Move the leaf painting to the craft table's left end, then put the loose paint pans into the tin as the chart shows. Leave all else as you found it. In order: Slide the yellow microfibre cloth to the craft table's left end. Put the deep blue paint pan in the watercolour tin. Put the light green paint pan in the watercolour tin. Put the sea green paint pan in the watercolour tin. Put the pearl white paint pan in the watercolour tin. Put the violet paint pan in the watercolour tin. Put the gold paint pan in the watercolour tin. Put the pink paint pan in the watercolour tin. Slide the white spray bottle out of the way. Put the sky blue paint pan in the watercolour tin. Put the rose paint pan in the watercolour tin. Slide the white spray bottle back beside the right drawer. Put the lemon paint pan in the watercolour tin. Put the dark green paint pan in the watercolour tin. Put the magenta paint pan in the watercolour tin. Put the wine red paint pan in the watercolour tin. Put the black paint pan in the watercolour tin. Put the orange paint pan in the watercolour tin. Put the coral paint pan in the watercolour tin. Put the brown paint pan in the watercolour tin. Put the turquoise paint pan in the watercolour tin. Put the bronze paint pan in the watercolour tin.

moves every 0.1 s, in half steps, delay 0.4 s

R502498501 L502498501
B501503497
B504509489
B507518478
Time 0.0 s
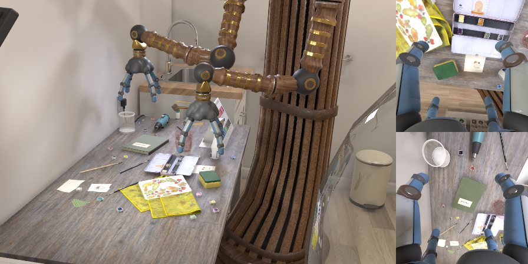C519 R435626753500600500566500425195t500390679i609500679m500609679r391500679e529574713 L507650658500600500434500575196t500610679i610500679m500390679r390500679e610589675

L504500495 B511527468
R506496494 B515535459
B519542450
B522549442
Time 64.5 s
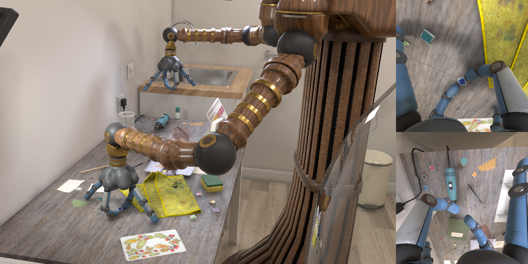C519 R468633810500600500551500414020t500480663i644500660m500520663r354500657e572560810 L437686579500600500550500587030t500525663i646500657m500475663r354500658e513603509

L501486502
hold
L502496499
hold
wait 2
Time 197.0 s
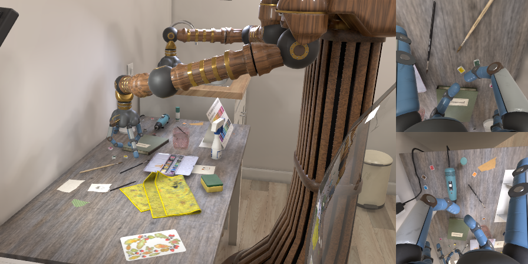C519 R468633810500600500551500414020t500480663i644500660m500520663r354500657e573560810 L424672699498600503411500455021t500520663i644500660m500480663r354500657e474578607

L501538497500492500500
L503532497500494500500
L503522497
L501510497
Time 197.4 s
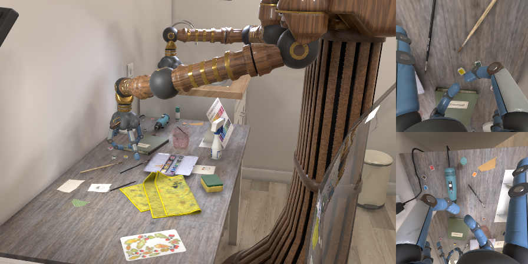C519 R468633810500600500551500414020t500480663i644500660m500520663r354500657e573560810 L424676699498600503413500452021t500520663i644500660m500480663r354500657e475580608

hold
hold
hold
Lt500495500i502500498m500505500
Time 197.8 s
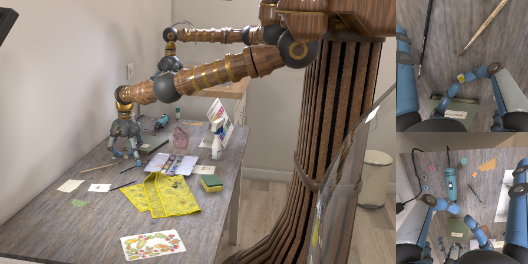C519 R468633810500600500551500414020t500480663i644500660m500520663r354500657e573560810 L424684699499600503415500448021t500520663i644500660m500480663r354500657e477584611

hold
Lt500495500m500505500
Lt500495500i503500497m500505500
Lt500495500m500505500
Lt500499500m500501499
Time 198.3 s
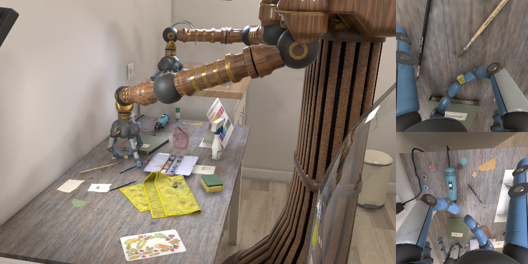C519 R468633810500600500551500414020t500480663i644500660m500520663r354500657e573560810 L424684699498600503415500448016t500517663i643500660m500482663r354500657e478584611

Lt500499498i502500498m500503497r503500503
Li501500499r505500505
Li500500499
Li500500499
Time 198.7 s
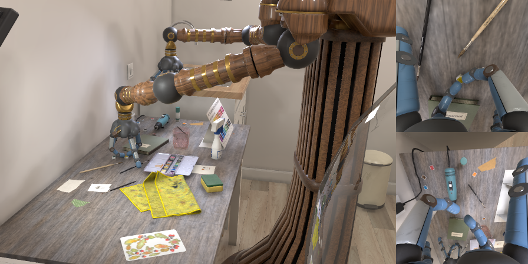C519 R468633810500600500551500414020t500480663i644500660m500520663r354500657e573560810 L424684699498600503415500448009t500513664i642500661m500485665r354500657e478584611

hold
hold
L501486497e498486510
L505472496e493482499
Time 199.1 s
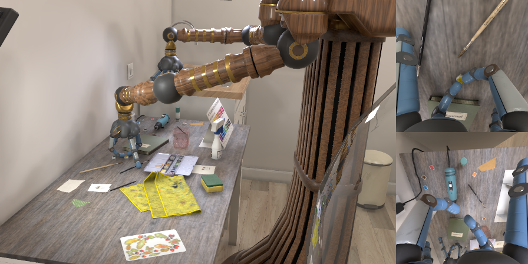C519 R468633810500600500551500414020t500480663i644500660m500520663r354500657e573560810 L424684699499600503415500448009t500514663i640500663m500485663r358500661e478584611

L516458486499492503500
L534454474498484501500
L556454458496474502500
L574462445495464502500
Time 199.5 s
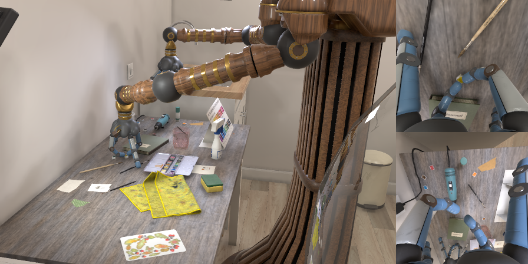C519 R468633810500600500551500414020t500480663i644500660m500520663r354500657e573560810 L424683699498600503415500448009t500514663i636500666m500485663r359500662e477583611

L585476436492454501500e493502429
L592488431491448500500e499510437
L594498430491446500500e504518444
L594506430490448498500e508524453
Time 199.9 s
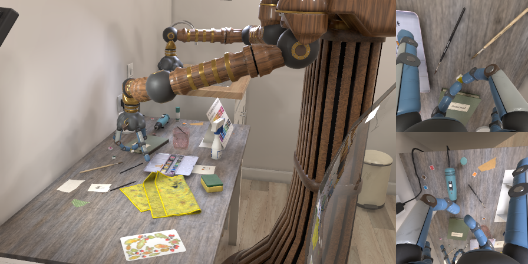C519 R468633810500600500551500414020t500480663i644500660m500520663r354500657e573560810 L433673692496600501424497435009t500514663i636500666m500485663r359500662e473580598

L585518436490456498500
L574526445492464497500
L558530457494474496500
L541528469495484498500
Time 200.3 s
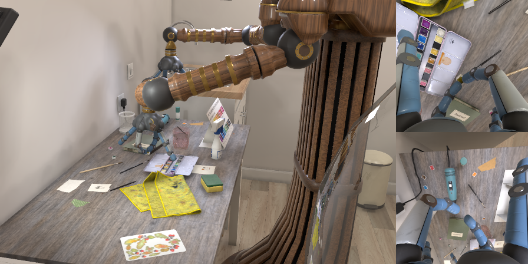C519 R468633810500600500551500414020t500480663i644500660m500520663r354500657e573560810 L452671677495600494455492411009t500514663i636500666m500485663r359500662e472582581

L522518481
L508506494499498498500
hold
L502498499
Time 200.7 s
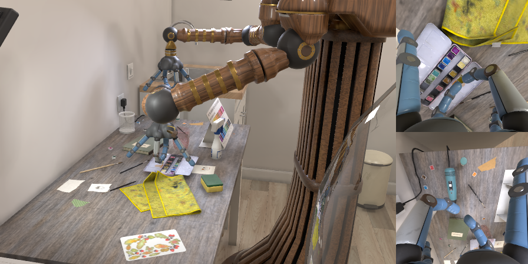C519 R468633810500600500551500414020t500480663i644500660m500520663r354500657e572560810 L467677666498599489477489403009t500514663i636500666m500485663r359500662e475589571

hold
Lt500498498i505500496m500502499r501500501
hold
hold
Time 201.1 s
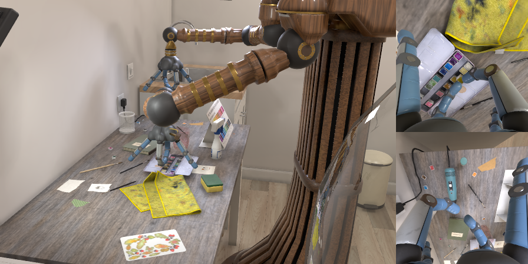C519 R468633810500600500551500414020t500480663i644500660m500520663r354500657e572560810 L468679665498599488479488403009t500514663i636500666m500485663r359500662e476591570

hold
hold
L501500497
hold
hold
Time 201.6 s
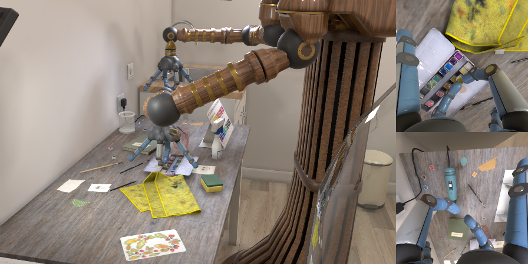C519 R468633810500600500551500414020t500480663i644500660m500520663r354500657e572560810 L469679665499599488479488403009t500514663i637500665m500485664r359500662e476591570

hold
L505502496527500492500e500482441
L509506492557500486500e509472376
L507504486553500487500e516482383
L505504491528500494500e514498443
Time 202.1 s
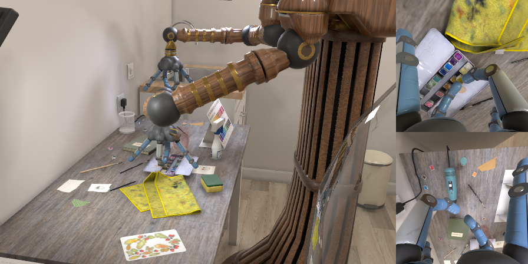C519 R468633810500600500551500414020t500480663i644500660m500520663r354500657e572560810 L468679665499599488479488403009t500514663i637500665m500485664r360500663e476591570

L504506498
L503508501
hold
L501500493
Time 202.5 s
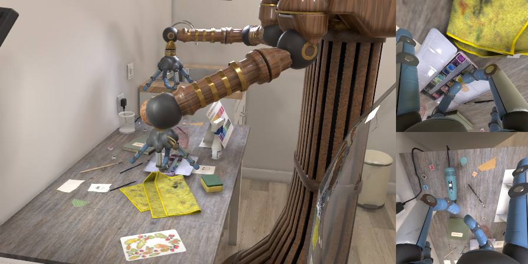C519 R468632809500600500551500414020t500480663i644500660m500520663r354500657e572560810 L470680664506598518479519404009t500514663i638500665m500485664r360500663e478587552

L500500491497500499500
L500502496490500502500
L501500502488500503500
L499498503492500501500
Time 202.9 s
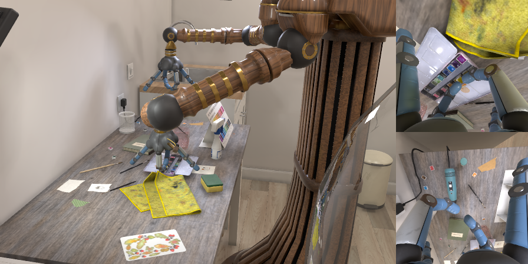C519 R468633810500600500551500414020t500480663i644500660m500520663r354500657e572560810 L470681665507598519479520404009t500514663i638500665m500485664r360500663e479588550

L496498502
L497500499
hold
L501500497
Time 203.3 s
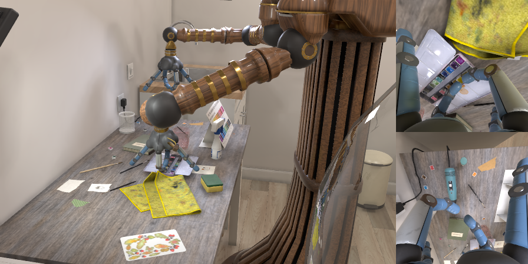C519 R468633810500600500551500414020t500480663i644500660m500520663r354500657e572560810 L470682664506599513479514403009t500514663i638500665m500485664r360500663e477587553

L502502499496500502500t500499500m500503497
L504502500493500503500
L504500500488500507500
L505500502484500509500
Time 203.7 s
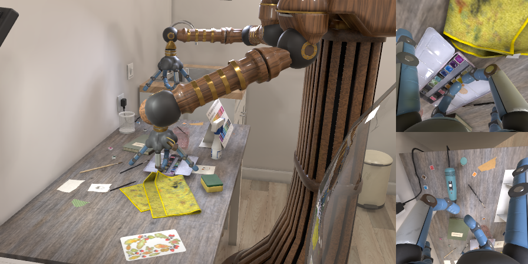C519 R468633810500600500551500414020t500480663i644500660m500520663r354500657e572560810 L469682664506599513479514403009t500514662i638500665m500485664r360500663e477586555

L505500502487500506500
hold
hold
L501488497500500500500
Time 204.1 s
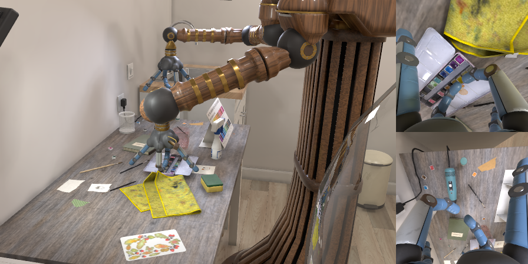C519 R468633810500600500551500414020t500480663i644500660m500520663r354500657e572560810 L469682664502600506479506402010t500514663i637500665m500485663r360500663e475585558

L498474501500498500500
L484464518500492500500e488480523
L464462538498484501500
L442464561499470503500
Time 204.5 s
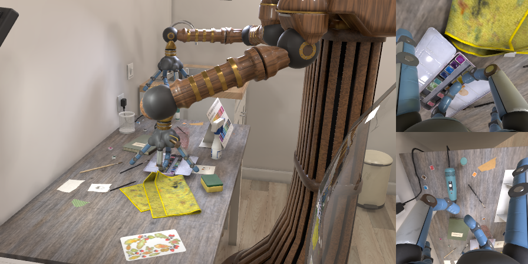C519 R468633810500600500551500414020t500480663i644500660m500520663r354500657e572560810 L470682664500600502479502402010t500514663i637500665m500485663r360500663e474584563

L427474578499456503500
L420486586499450503500e497498606
L419498588499448503500e504498612
L423514582500452504500t500498498m499502499e511504615
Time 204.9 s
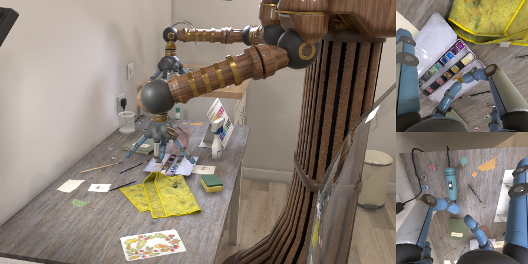C519 R468633810500600500551500414020t500480663i644500660m500520663r354500657e572560810 L463675671500600501488501401009t500514663i638500665m500485663r360500663e472580567

L433530571500458504500e521512611
L450536550500470504500e523514592
L468536532502482505500
L485530515502492505500
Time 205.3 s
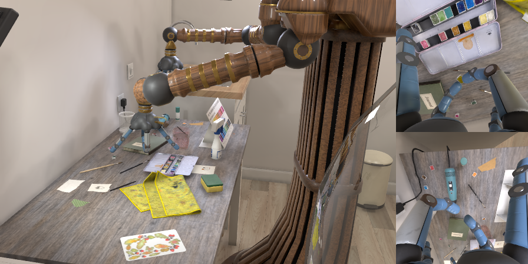C519 R468633810500600500551500414020t500480663i644500660m500520663r354500657e572560810 L446673690499600499526499404009t500514663i638500665m500485663r360500663e472580588

L496520502
L499510498
L501506497
L504504498
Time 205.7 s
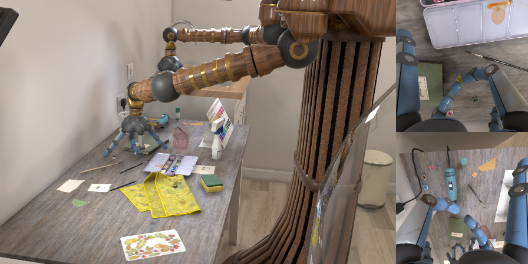C519 R468633810500600500551500414020t500480663i644500660m500520663r354500657e573560810 L436681700499600498545499411009t500514663i638500665m500485663r360500663e476582608

L504504498
hold
hold
hold
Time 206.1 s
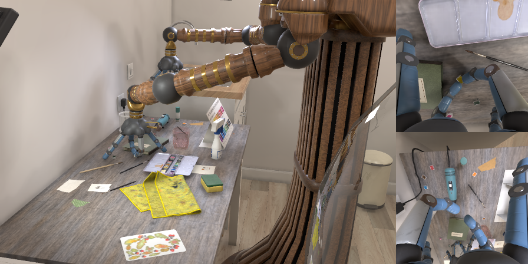C519 R468633810500600500551500414020t500480663i644500660m500520663r354500657e573560810 L435684701498600498545500411009t500514663i638500665m499485663r360500663e477584609

L501498497t500499499i502500498m501502499
Li501500499m500501500
Lt500501500i501500500m500499500
Lt500502500m500498500
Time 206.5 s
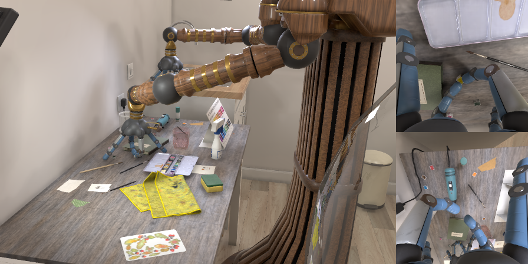C519 R468633810500600500551500414020t500480663i644500660m500520663r354500657e573560810 L435684701497600498545500411010t500514663i638500665m499485663r360500663e477584609

Lt500503500m500497500
Lt500505500i505500496m500495500r498500498
Li507500495r496500496
Lt500503500i507500495r495500496
